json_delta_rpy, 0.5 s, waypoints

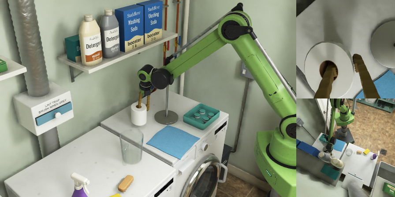R 692 -479 108, 6 -17 -98, -95 -31 0, 31. Camera 787 1057 1076, -7 -86 -50, -100 8 0

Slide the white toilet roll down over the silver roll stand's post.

{"arm": {"position": {"x": -58.3, "y": -0.1, "z": 191.1}, "rotation": {"roll": -0.1, "pitch": 0.1, "yaw": 5.4}, "grip": 0.23}}
